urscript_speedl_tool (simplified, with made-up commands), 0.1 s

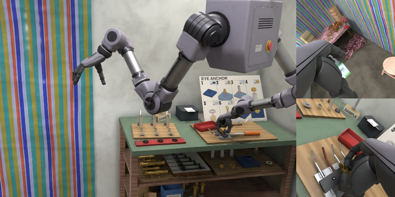R 436 669 1667, -7 100 -5, -61 0 79, 2, tips 17 33 107, 22 58 109, 5 43 67, -11 40 59, -27 38 55. L -243 323 1351, -4 100 3, 100 3 7, 96, tips 15 12 123, 26 -105 124, 5 -106 125, -16 -106 122, -40 -102 103. Base. Camera 704, 1 28 96, 100 -3 0

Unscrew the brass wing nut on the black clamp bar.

right: speedl(in_tool([-0.002, 0.006, 0.000, 0.22, -0.02, -1.77]), a=5)
right: rq_move(255)
right: set_thumb([0.000, 0.000, 0.000])
right: set_index([0.000, 0.000, 0.000])
right: set_middle([0.000, 0.000, -0.018])
right: set_ring([-0.001, 0.003, -0.009])
right: set_little([0.000, 0.010, -0.018])
left: speedl(in_tool([0.000, 0.000, 0.000, 0.00, 0.00, 0.00]), a=5)
left: rq_move(0)
left: set_thumb([0.000, 0.000, 0.000])
left: set_index([0.000, 0.000, 0.000])
left: set_middle([0.000, 0.000, 0.000])
left: set_ring([0.000, 0.000, 0.000])
left: set_little([0.000, 0.000, 0.000])
set_base([0.000, 0.000, 0.00])
